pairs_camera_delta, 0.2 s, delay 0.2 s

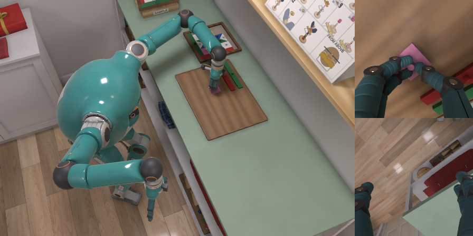R -75 290 1254, 1 57 82, 26 -80 54, 126, tips 0 -75 146, 12 74 147, -12 74 147. L 198 -170 1826, 1 57 82, 41 -75 51, 1, tips 0 9 146, 12 -10 147, -12 -9 147. Base. Camera 1443, -1 -57 -82

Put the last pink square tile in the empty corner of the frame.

R: position x=+0 y=+0 z=+0 | L: position x=+0 y=-12 z=-12 rotation rx=+0.0 ry=-0.1 rz=+0.1 grip=-1 thumb thumb_x=+0 thumb_y=+0 thumb_z=-1 index index_x=+0 index_y=+1 index_z=-1 middle middle_x=+0 middle_y=+0 middle_z=-1 | base forward=+0 left=+0 turn_left=+0.0
